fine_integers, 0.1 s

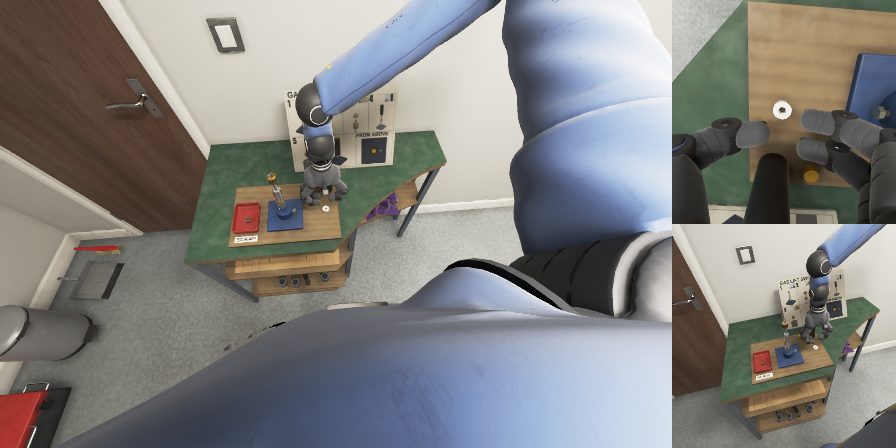R 587 -107 75, -1 0 -100, 17 99 0, 26, tips 0 -25 158, 15 24 160, -15 23 160. Base. Camera 120 -23 764, 46 -12 -88, -26 -96 0
58718,-10675,7489,-2667,-31237,64,2617,0,-2510,15850,1517,2375,16044,-1517,2339,16032,0,0,0

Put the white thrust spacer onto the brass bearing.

58681,-10923,5155,-2667,-31316,-26,2642,0,-2473,15859,1517,2387,16036,-1517,2351,16024,0,-2,2
